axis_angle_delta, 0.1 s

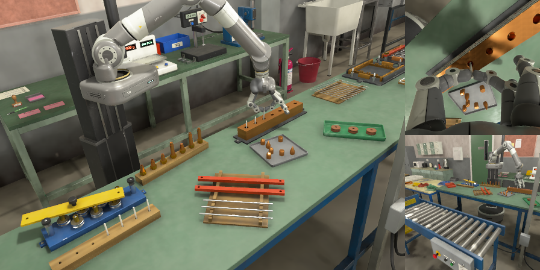R 520 448 98, 5 5 -100, 82 56 7, 0, tips 0 -14 157, 30 95 176, 0 9 159, -30 99 175. Base. Camera 1134 -834 801, -53 68 -50, 82 57 -9

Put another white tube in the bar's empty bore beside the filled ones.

position: -0.1 0.0 -1.6; rotation: 0.54 -0.68 0.50 0.1; thumb: 0.0 0.5 -0.2; index: 0.0 0.0 0.0; middle: 0.0 -0.7 -0.4; ring: 0.0 0.0 0.0
base: 0.0 0.0 0.0
